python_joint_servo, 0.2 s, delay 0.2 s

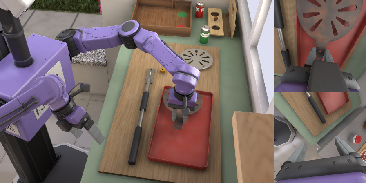R joints 153 56 65 127 85 95 -45, 408 -158 185, 41 11 -90, 90 -16 40, 94. L joints 109 17 76 56 72 115 -78, 621 123 70, -2 0 -100, 98 21 -1, 30. Torso joints 600. Camera 794 -631 969, -30 64 -71, 91 41 -1
right.servo_j([2.674, 0.984, 1.143, 2.220, 1.491, 1.656, -0.778])
right.gripper.move(0.094)
left.servo_j([1.896, 0.299, 1.328, 0.984, 1.248, 2.010, -1.367])
left.gripper.move(0.030)
torso.move(0.600)

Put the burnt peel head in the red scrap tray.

right.servo_j([2.674, 0.987, 1.143, 2.221, 1.491, 1.656, -0.780])
left.servo_j([1.817, 0.172, 1.329, 0.813, 1.248, 1.950, -1.383])
left.gripper.move(0.000)
